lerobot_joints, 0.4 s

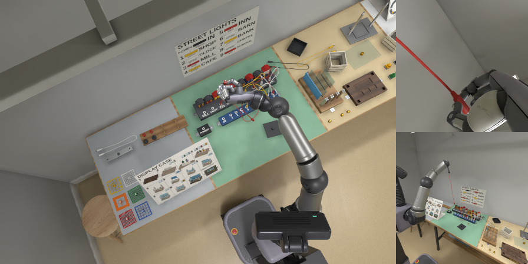R joints 163 7 13 49 52 -40 -146, 599 -52 796, 99 8 7, -8 100 0, 0, tips 17 30 89, 16 47 91, 5 38 53, -9 36 47. Torso joints 819. Base. Camera 221 141 1687, 28 -4 -96, -45 -89 -9
{"j1.pos": 162.9, "j2.pos": 6.6, "j3.pos": 13.4, "j4.pos": 49.5, "j5.pos": 52.0, "j6.pos": -40.4, "j7.pos": -146.4, "grip.pos": 0, "thumb_x.pos": 16.6, "thumb_y.pos": 30.0, "thumb_z.pos": 89.2, "index_x.pos": 15.7, "index_y.pos": 47.1, "index_z.pos": 90.9, "middle_x.pos": 5.4, "middle_y.pos": 37.8, "middle_z.pos": 52.9, "ring_x.pos": -8.6, "ring_y.pos": 36.4, "ring_z.pos": 47.1, "t1.pos": 818.8, "forward.pos": 0.0, "left.pos": 0.0, "turn_left.pos": 0.0}

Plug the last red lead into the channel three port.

{"j1.pos": 163.0, "j2.pos": 6.6, "j3.pos": 13.4, "j4.pos": 49.5, "j5.pos": 52.0, "j6.pos": -40.4, "j7.pos": -146.4, "grip.pos": 0, "thumb_x.pos": 17.6, "thumb_y.pos": 48.0, "thumb_z.pos": 78.2, "index_x.pos": 19.6, "index_y.pos": 29.5, "index_z.pos": 78.7, "middle_x.pos": 5.4, "middle_y.pos": 37.8, "middle_z.pos": 52.8, "ring_x.pos": -8.6, "ring_y.pos": 36.4, "ring_z.pos": 47.1, "t1.pos": 818.8, "forward.pos": 0.1, "left.pos": 0.2, "turn_left.pos": 0.0}
